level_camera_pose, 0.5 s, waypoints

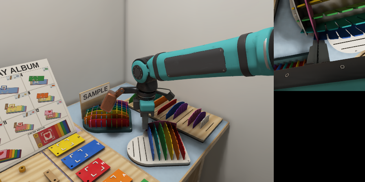R 44 450 633, 1 100 0, 7 0 -100, 1. Base. Camera 482, 1 44 90, 100 -3 0
R511612408501600500507500400001 B500500500

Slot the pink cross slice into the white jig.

R511614408501600500507500400012
